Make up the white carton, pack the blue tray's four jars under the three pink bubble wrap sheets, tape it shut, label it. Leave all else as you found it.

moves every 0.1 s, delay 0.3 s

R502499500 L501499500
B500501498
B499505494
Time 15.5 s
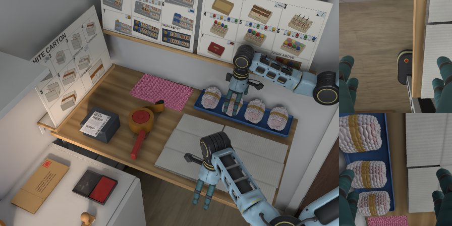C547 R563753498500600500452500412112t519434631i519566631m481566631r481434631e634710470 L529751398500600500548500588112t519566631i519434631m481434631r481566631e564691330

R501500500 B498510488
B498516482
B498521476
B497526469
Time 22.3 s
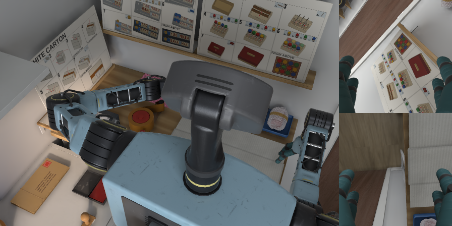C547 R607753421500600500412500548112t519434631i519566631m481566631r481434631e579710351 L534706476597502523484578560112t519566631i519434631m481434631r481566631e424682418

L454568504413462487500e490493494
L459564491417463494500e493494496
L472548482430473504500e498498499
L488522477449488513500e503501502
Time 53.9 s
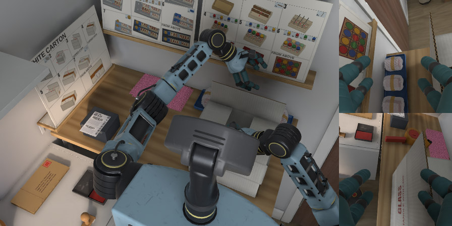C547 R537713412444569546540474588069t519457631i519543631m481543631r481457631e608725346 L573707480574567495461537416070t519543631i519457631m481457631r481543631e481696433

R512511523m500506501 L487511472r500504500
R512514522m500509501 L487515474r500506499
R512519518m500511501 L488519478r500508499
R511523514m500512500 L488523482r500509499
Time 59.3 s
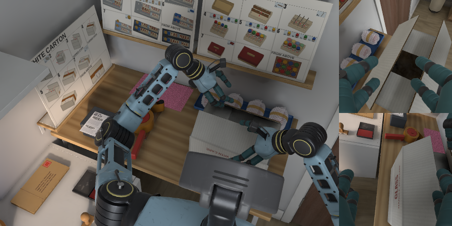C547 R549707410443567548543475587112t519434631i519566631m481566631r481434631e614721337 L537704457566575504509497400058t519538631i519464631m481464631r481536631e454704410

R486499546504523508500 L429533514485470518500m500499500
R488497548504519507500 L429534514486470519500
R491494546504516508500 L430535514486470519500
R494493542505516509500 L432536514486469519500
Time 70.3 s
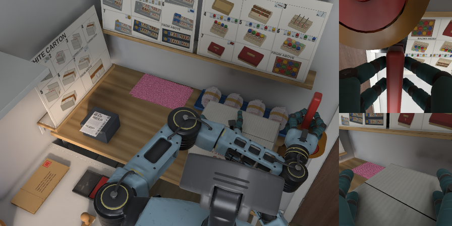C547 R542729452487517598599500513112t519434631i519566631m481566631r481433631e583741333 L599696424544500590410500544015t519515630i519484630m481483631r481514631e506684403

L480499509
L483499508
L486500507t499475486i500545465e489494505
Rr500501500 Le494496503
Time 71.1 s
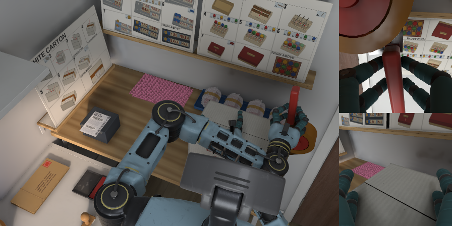C547 R542729452487517598599500514112t519434631i519566631m481566631r481433631e583741333 L589696429544500590410503544015t519512629i519481631m481485631r481516631e495683409

Rr500501500 L497499501
L497496501
Rr500502500 L497492501
Rm500503500 L497484500
L497478500t499477487i500546464r500455467
L498474500
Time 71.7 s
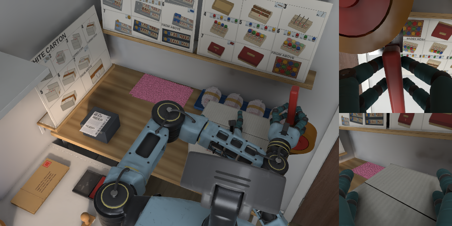C547 R542729452487517598599500514112t519434631i519566631m481566631r481433631e583741332 L588696429544500590410504544015t519512629i519481631m481485631r481516631e495683409

Rm500502499 L499473500
Rr500501501 L500473500
L501475499e501484498
L501481499
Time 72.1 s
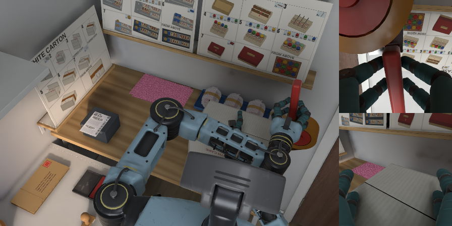C547 R542729452487517598599500513112t519434631i519566631m481566632r481434631e583741332 L588688428544500590410504544015t519512629i519481631m481485631r481516631e494680409

Lt499475487i500546463
L498498501t499473486i500544465r500455466
Rm500501499 L496504501t500472485i500542467
L491506504
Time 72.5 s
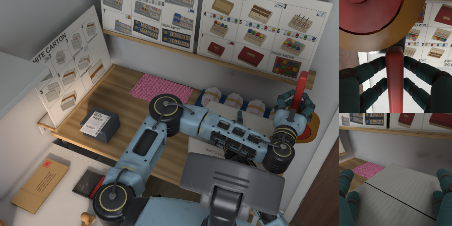C547 R541729452487517598599500514112t519434631i519566631m481567631r481435631e583741333 L589682428544500590410502544015t519516630i519485629m481485631r481516631e495677409

Rr500500501 L486506506500500499500
Rm500501499r500500501 L481503508499500498500
Rr500499500 L478503510498500498500
Rr500500499 L477502512498500498500
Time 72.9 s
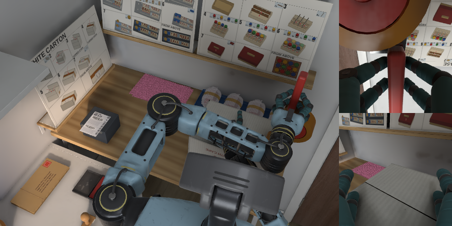C547 R542729452486517598599500514112t519434631i519566631m481567631r481434631e583741333 L586682429544499590410500544015t519516630i519485629m481485631r481516631e492677410

L477502512498499497500
Rm500501500 L479502511498499497500
L482502509e482500504
R501501500 L488502506498500498500e486500503
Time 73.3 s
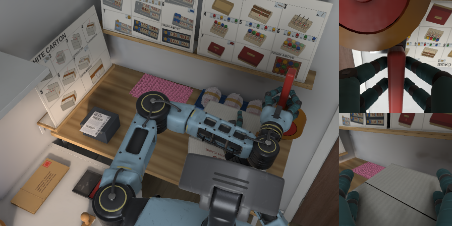C547 R542729452486517598599500514112t519434631i519566631m481566630r481434631e583741333 L579682433544499590410503544015t519516630i519485629m481485631r481516631e484677413

R501499500 Le494500501
R501495499
R501491496500502500500 L501503499
R500489488501505500500
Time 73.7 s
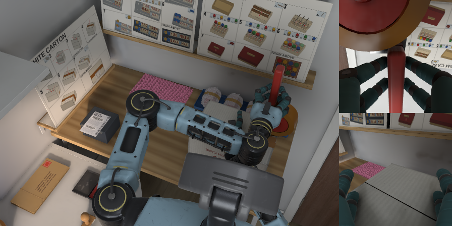C547 R542729452486517598599500514112t519434631i519566631m481566631r481434631e583741333 L574682435544499590410506544015t519516630i519485629m481485631r481516631e480677414

R500489477502510500500m500499500
R503492464503516500500
R508496455503521500500e471519465
R515500453503524500500e473517462
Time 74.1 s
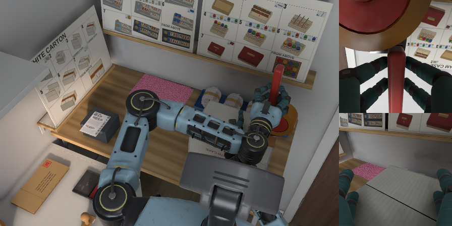C547 R542727450490517598599500510112t519434631i519566631m481567631r481434631e583741332 L574682436544499590410506544015t519516630i519485629m481485631r481516631e479677414

R520504456503523500500e479513465
R520509467502519500500e486510471
R516513477501513500500
R509513488501508500500
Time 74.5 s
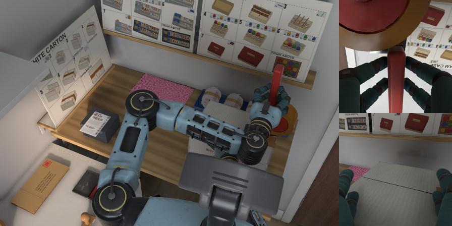C547 R545726435513514598599500487112t519434631i519566631m481566631r481434631e574747321 L574682435544499590410506544015t519516630i519485629m481485631r481516631e479677414

R504512495 Lt500471484i500542468m500544463
hold
Rm500501500
hold
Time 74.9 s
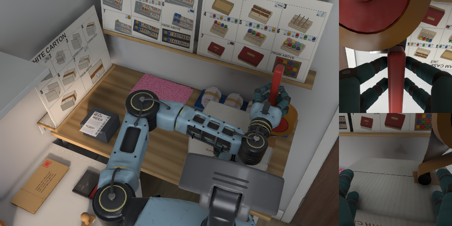C547 R551729427527512596596500473112t519434631i519566631m481565631r481434631e571750313 L574682435544499590410506544015t519516630i519485629m481485631r481516631e479677414

Rm500502500
Rr500501501
L500503501
L497503502498500499500
Rm500502499 L493503504498500498500
L485503508497500497500
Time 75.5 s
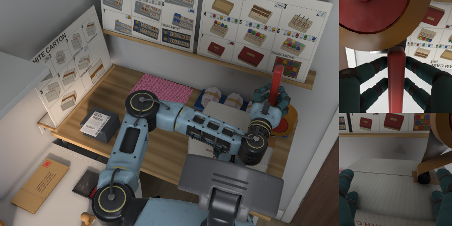C547 R551730427527511596596500472112t519434631i519566631m481565632r481433631e570750312 L574682435544499590410506544015t519516630i519485629m481485631r481516631e479677414

Rm500503499 L479503511497500496500
Rr500502501 L473504514496500494500
L471504515496500494500e466505502
L469505516496500493500e465504500
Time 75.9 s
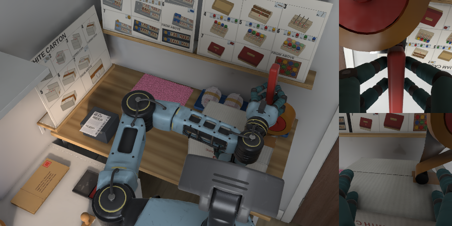C547 R551730427527511596596500473112t519434631i519566631m481565632r481433631e570750312 L570682437544499590411510544015t519516630i519485629m481485631r481516631e474678414

L469505517496500494500e465504498
Rm500503498 L468506518496499494500e463506497
L467507518496499494500e462505495
L466508518496500494500
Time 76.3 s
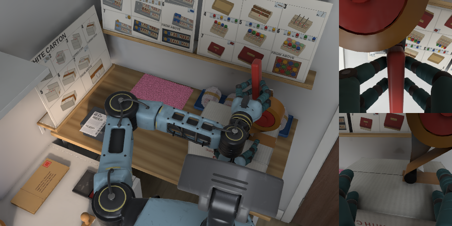C547 R551730427527511596596500473112t519434631i519566631m481566632r481434631e571750312 L561682441544499590412519544015t519515630i519485629m481485630r481516631e465679415

Rm500504498 L465508518496500494500
L465509519496500494500
Rr500502500 L465509519497500494500t499473485r500454464
R502506500499501500500 L465510518497500494500
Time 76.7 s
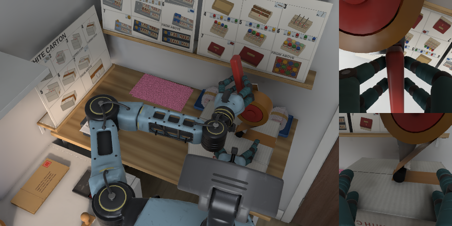C547 R551730427527511596596500473112t519434631i519566631m481565631r481434631e571750312 L549683447544499590414529542015t519515630i519484630m481486630r481516632e452681413

Rm500504499 L466511518497500495500
L466512518496500495500
L466513518496499495500
L466513518496499494500t499475486
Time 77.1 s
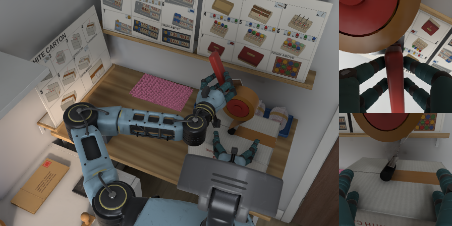C547 R551730427527511596596500473112t519434631i519566631m481566631r481434631e571750312 L535685454544499590418541541015t519514630i519483630m481486630r481516631e435684407

L467513517497500494500
L467513517497500495500
L467513517497500495500
Rr500501501 L468514517497500496500
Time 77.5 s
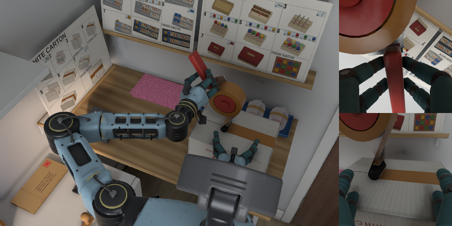C547 R551730427527511596596500473112t519434631i519566631m481566631r481434631e571750312 L525687459544499590422550538015t519513629i519482630m481486630r481517631e427685402

L469514517497500496500
Rm500504498 L470514516497500496500
L471514516497499496500
L472514515498500496500
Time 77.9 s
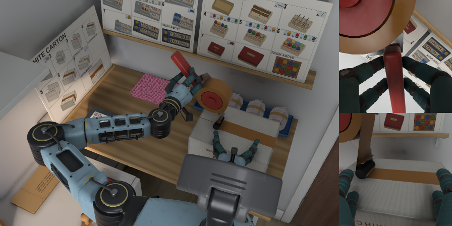C547 R551730427527511596596500473112t519434631i519566631m481566631r481434631e571750312 L513691465544499590428560536015t519513629i519482630m481486630r481517632e418686394

L472515515498500496500
L473514514498500496500
L474514514497500496500
L475513513497500496500
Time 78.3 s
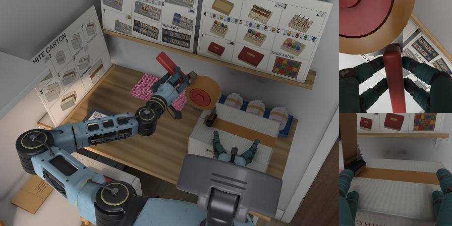C547 R551730427527511596596500473112t519434631i519566631m481566631r481434631e571750312 L503694470544499590435569532015t519513629i519482630m481486630r481517632e412686387

L477513512497500496500
L478513512498499496500
Rm500505498 L480512511498499496500
L480512511498500496500
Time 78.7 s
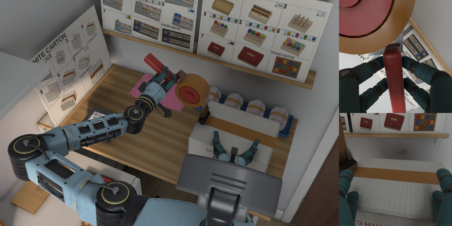C547 R551730427527511596596500473112t519434631i519566631m481566631r481434631e571750312 L493698475544500590443577528015t519513629i519482630m481486630r481517631e408685381

L482513510497500495500
L484514509496500494500t499475487i501545465m501543464
R502506500m500504498 L486511507496500492500t500470485i501540470
L491510504496500491500
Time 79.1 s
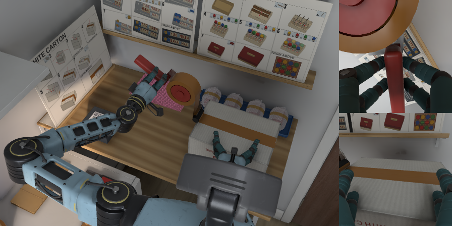C547 R551730427527511596596500473112t519434631i519566631m481566631r481434631e571750312 L486702478544500590448582526015t518516630i519485630m481485630r481516631e407685379

Rr500501500 L498509500496500491500t501469484
L508506496496500492500
L515503493496500494500
L519499491
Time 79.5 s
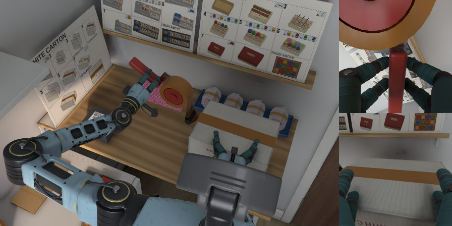C547 R551730427527511596596500473112t519434631i519566631m481566631r481434631e571750312 L482706480544500590456587522015t518517631i519486629m481485630r481516631e407685378

L519497490
L518499490499500498500
Rm500502499r500499500 L516503492i500538471
Rr500497499 L511506494
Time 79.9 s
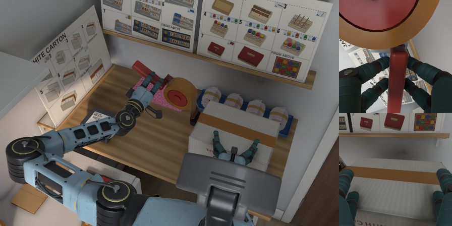C547 R551730427527511596596500473112t519434631i519566631m481568630r481436631e571750312 L486708478543500590460590519015t518518631i519488629m481485630r481515631e408685380

Rm500499500 L508507496t501467482i500536472
Rr500495499
Rm500498501r500495498
Rr500494498
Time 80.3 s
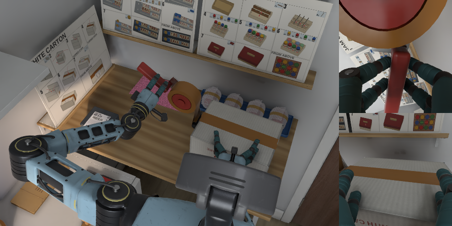C547 R551730427528511595596500472112t519434631i519566631m481570629r481437632e571750312 L489709477543500590459589519015t517519631i519488629m481484630r481515631e409686382

Rm500497502
Rm500497502r500493497
Rt500506500i500494500m500491501r500501498 L503500498i500536473r500456465
Rt500513500i500488500m500485501r500509499 L500501500
Rt500512500m500486501r500510499 L496502502
Rt500512500i500490499m500484502r500512500 L488504506
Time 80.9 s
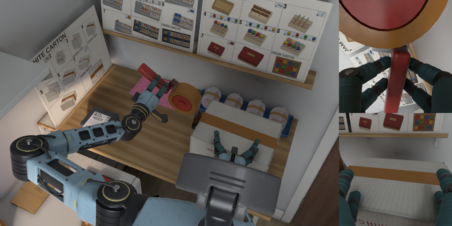C547 R551730427528511595596500472112t519434631i519566631m481569630r481436632e571750312 L489710477543500590459589519015t517519631i519488629m481484630r481515631e409686382

Rt500512500i500490499m500483502r500515501 L481504509
Rt500512500i500489499m500482502r500516501 L473501512500500499500
R500505499t500512500i500488500m500483502r500516502 L467496515
R502501500498498500500t500512500i500487500m500483502r500516501 L463487518501499502500
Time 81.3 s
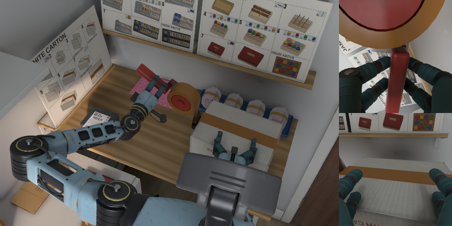C547 R551730427528511595596500472090t519447631i519554631m481564629r481438630e570750312 L488711478543500590460590519015t517519631i519488629m481484630r481515631e409686382

R505494501496497501500t500512500i500487501m500483502r500516502 L465479519500498502500
R509484502494494501500t500512500i500488500m500484501r500515501 L473477518496495496500
R512473502492491501500t500511500i500488500m500487501r500514501 L485480515491493488500
R514469499490487498500t500505500i500490500m500488500r500512500 L496488512485490478500
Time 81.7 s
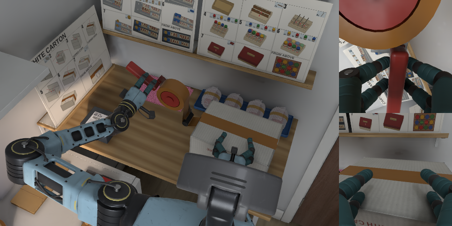C547 R551730427527512595596500472062t519463631i519541631m481554630r481446630e571750312 L477711483544500590459589520015t518518631i519487629m481484630r481515631e407685378

R516472494488483494500t500503500i500495500m500488500r500512500e533492520 L504495510481488471500
R517483487485478487500i500496500m500488500r500512500e547490516 L508499509479487467500
R518492481483474480500t500502500m500499500r500501500e557486512 L511501509478487466500
R519500477481471476500t500509498i500487497m500490498r500510498e561481508 L511501510478487466500t501467482m500544466r500455464
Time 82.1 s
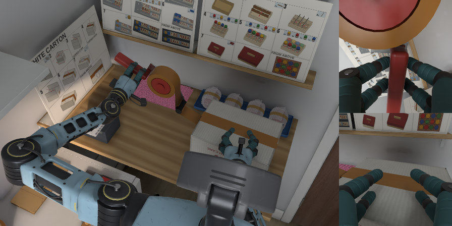C547 R554723429518521596598498481035t519476631i519527631m481537631r481463631e574749316 L469705490537504593467594509015t518518631i519487629m481484630r481515631e406684377

R520503474481469473500t500501500i500499500m500495500r500505500 L510501509478487467500
R520505473482468473500t500504499i500492498m500489498r500511498 L509501509479487467500
R521505472484466474500t500496501i500505501m500499501r500502501 L508504506478487468500
R523503470488464477500 L503511501477485472500
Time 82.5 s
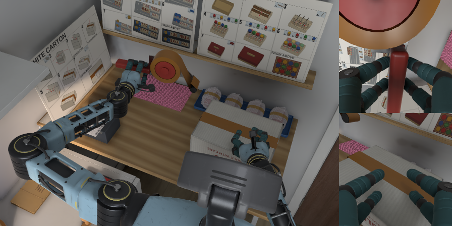C547 R559719424498537593597478512027t519479631i519522631m481528631r481471631e592745320 L472705494526516595506598482015t518518631i519487629m481484630r481515631e409685383

R525501467492461479500r500498501 L498521493474483477500
R527499465497458482500m500501500 L490534482471481485500
R528498463499457485500 L485545473468481490500
R529496463500456486500 L480552468465481494500t501469482i499539471r499455464
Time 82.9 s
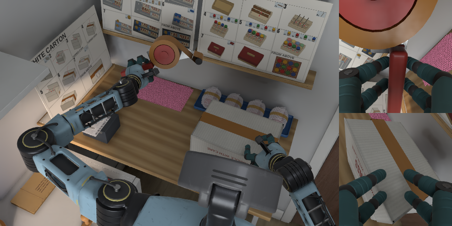C547 R566722414478558579573456552026t519479631i519520631m481522631r481478631e611737320 L474708497519532593545581463015t518517631i519486630m481484630r481515631e413686388

R529496464501456487500 L479556467464480496500
R528496465501455487500e518481492 L481556469464480496500
R528496464502456488500e513484496 L485554471465479495500e516504517
R528495461507460490500 L492551475466478493500
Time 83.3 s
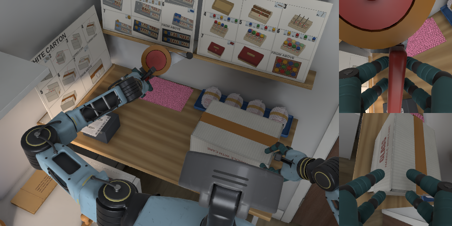C547 R574721402456566560528446580029t519477631i519523631m481523631r481477631e624728310 L469723490506562578566556450015t518517631i519486630m481484630r481515631e414686390

R529493457513465494500 L499547479467478492500
R529492451523471500500 L505545481469477491500
R530490447530476507500e492512438 L509545484472478491500
R529489446534480511500e478523439 L509548487477481492500
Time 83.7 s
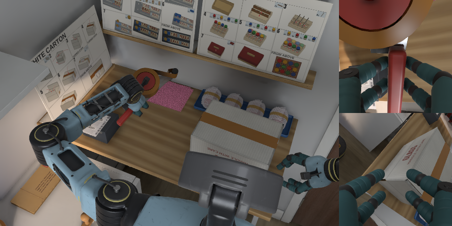C547 R583720389441572536478443579029t519477631i519523631m481523631r481477631e630722306 L463743479495590544581529450015t519517630i519486630m481484630r481515631e419688395

R527489449534483513500 L507551490484486494500
R522492459528487511500 L503549494491492497500t500470483i499541470m499544466r499455464
R516495471520491508500 L501543497497496499500
R509498484510494505500 L500530499
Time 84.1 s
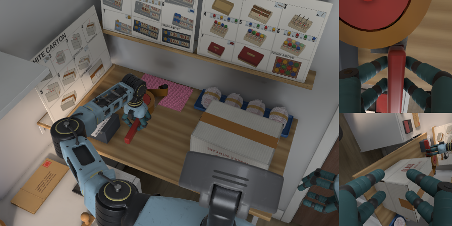C547 R593716372427558537461420546029t519477631i519523631m481523631r481477631e629725287 L466761473498600507594504467015t519516630i519485630m481484630r481515631e429693403

R504500492504497502500 L499519499
L499510499
L499506499
hold
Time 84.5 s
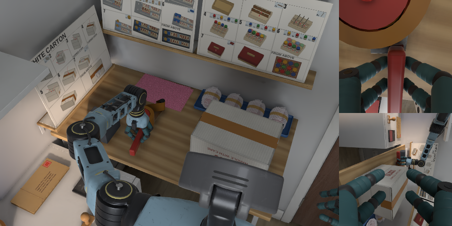C547 R599713361417537540466407516029t519477631i519523631m481523631r481477631e619733279 L467777472501600497597498475015t519516630i519485630m481484630r481515631e437700406

L500500499502500501500i499541468m499544465
L500499499501500501500
hold
hold
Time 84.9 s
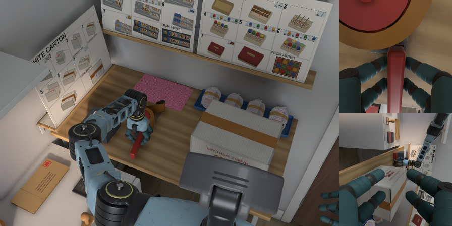C547 R599713360416537540466407516029t519477631i519523631m481523631r481477631e619733279 L467780472501600499597499474015t519516630i519485630m481484630r481515631e437701405

hold
Le502504500
Le502513497
Le503520495
Le504523494
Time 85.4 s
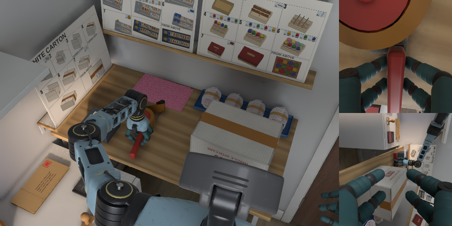C547 R599713361416537540466407516029t519477631i519523631m481523631r481477631e619733279 L467780472501600500597499474015t519516630i519485630m481484630r481515631e436701405

Le506524494
Le507524493
Le510525493
L500499499e512525493
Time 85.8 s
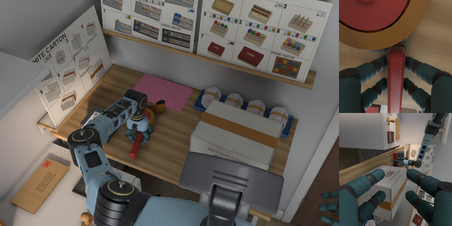C547 R599713361416537540466407516029t519477631i519523631m481523631r481477631e619733279 L467780472501600500597499474015t519516630i519485630m481484630r481515631e437706404

Le515525493
Le518525493
Le520524493
hold
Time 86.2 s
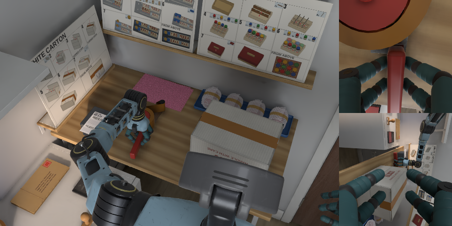C547 R599713361416537540466407516029t519477631i519523631m481523631r481477631e619733278 L467780472501600500597499474015t519516630i519485630m481484630r481515631e439714401

L500499498e511510497
hold
hold
hold
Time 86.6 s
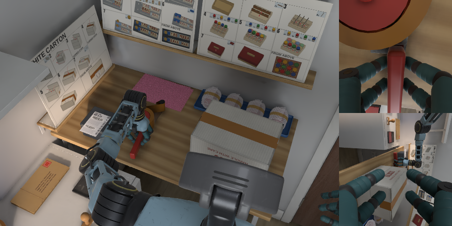C547 R599713361416537540466407516029t519477631i519523631m481523631r481477631e619733279 L467780472501600500597499474015t519516630i519485630m481484630r481515631e445722398

hold
L500500499t500484494i499524488m499526487r499473486
L500499499500500501500t500501500i500501500m500499500r500499500
Lt500502500i500498500m500498500r500502500
L501498499t500504500i500496500m500496500r500504500
L501493499t500504500r500504500
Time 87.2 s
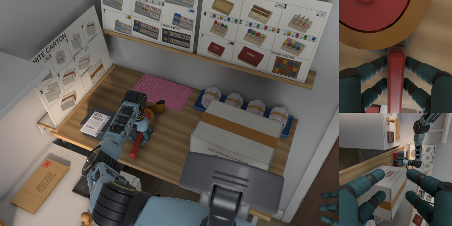C547 R599713360416537540466407516029t519477631i519523631m481523631r481477631e619733278 L467780472501600500597499474015t519516630i519485630m481484630r481515631e446724398

L501484499
L500472499t500501500r500502500
L500464498501501500500i500498500m500499500r500503500
L502461495503505499500t500501500
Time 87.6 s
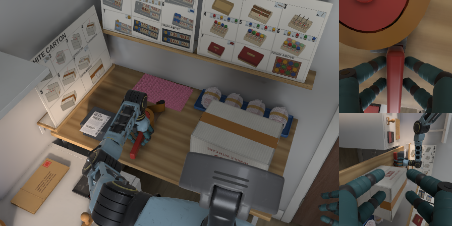C547 R599713361416537540466407516029t519477631i519523631m481523631r481477631e619733279 L467779472500600500597500474024t518520630i519480631m481479631r481519631e446723398

L505462491506511497500i500498500m500498500
L509467485511520494500i500498500
L513473479516529491500
L516477474519535489500
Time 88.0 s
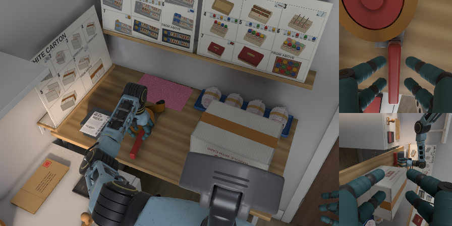C547 R599713360416537540466407516029t519477631i519523631m481523631r481477631e619733279 L467769472500600501596501473027t518521630i519479631m481479631r481522632e444722398

L518480471521539488500
L518481471522540487500
L519481472522541487500
L519481472522540487500
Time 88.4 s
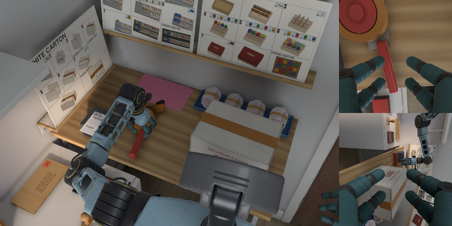C547 R599713360416537540466407516029t519477631i519523631m481523631r481477631e619733279 L473757465514597519581500441029t518522630i519477631m481477631r481523632e429724387

L519481472523540487500
L520480471523540487500
L521478469524541488500
L523475465525541489500
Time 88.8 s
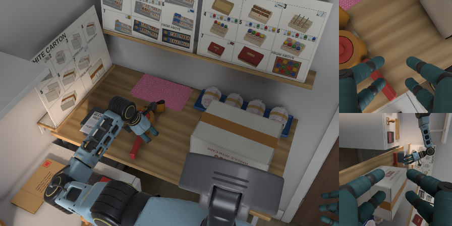C547 R599713360416537540466407516029t519477631i519523631m481523631r481477631e619733279 L479751457536588531550509414029t518522630i519477631m481477631r481523632e422725377

L525472460525540491500
L527469456526540492500
L529468454526540492500
L528468455527540492500
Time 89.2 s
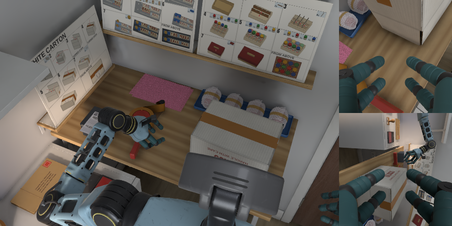C547 R599713360416537540466407516029t519477631i519523631m481523631r481477631e619733279 L487744446563572530508532405029t518522630i519477631m481477631r481523632e419729365

L527469457526539491500
L524470459526539489500
L522472461525540487500
L520474463525540486500
